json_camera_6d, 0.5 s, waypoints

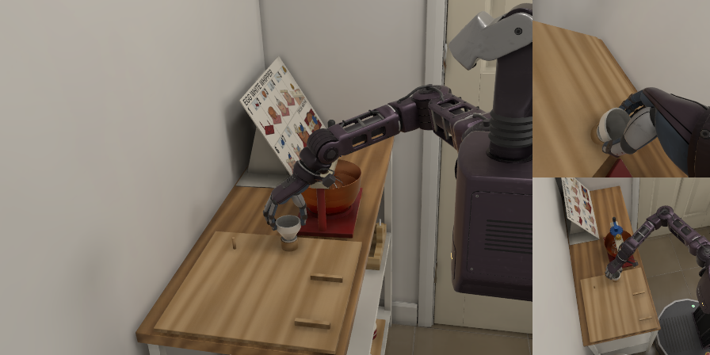R 50 105 1410, 9 89 45, -99 13 -6, 53, tips 13 5 105, 18 71 105, 3 71 105, -11 70 102, -23 69 92. Base. Camera 806, -9 -89 -45
{"arm": {"position": [0.050, 0.105, 1.410], "rotation": [0.111, 0.443, -0.890, -0.990, 0.130, -0.059], "gripper": 0.053, "thumb": [0.013, 0.005, 0.105], "index": [0.018, 0.071, 0.105], "middle": [0.003, 0.071, 0.105], "ring": [-0.011, 0.070, 0.102], "little": [-0.023, 0.069, 0.092]}, "base": [0.000, 0.000, 0.000]}

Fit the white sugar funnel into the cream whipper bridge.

{"arm": {"position": [0.051, 0.105, 1.410], "rotation": [0.111, 0.443, -0.890, -0.990, 0.129, -0.059], "gripper": 0.037, "thumb": [0.014, 0.020, 0.104], "index": [0.018, 0.063, 0.105], "middle": [0.003, 0.066, 0.104], "ring": [-0.011, 0.066, 0.102], "little": [-0.023, 0.067, 0.091]}, "base": [0.000, 0.000, 0.000]}
